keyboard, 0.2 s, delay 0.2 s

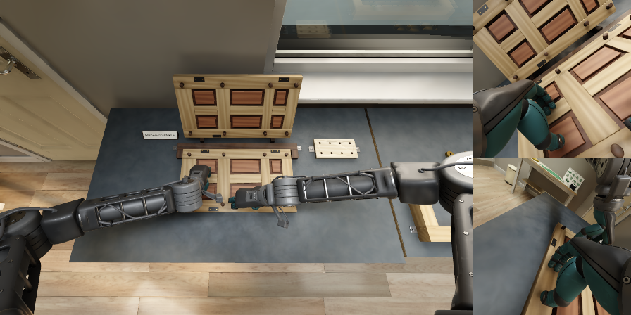R 31 746 104, -1 100 0, -100 -1 7, 46, tips 14 16 124, 24 77 125, 6 77 125, -10 40 66. L -115 742 184, 0 99 -11, 0 -11 -99, 48, tips 15 -14 124, 23 -81 125, 7 -74 125, -10 -41 66. Base. Head 0 69. Camera 786, 0 93 36, 100 0 0

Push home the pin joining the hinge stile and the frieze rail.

R> x1 L> r5 w3 index 1 1 1
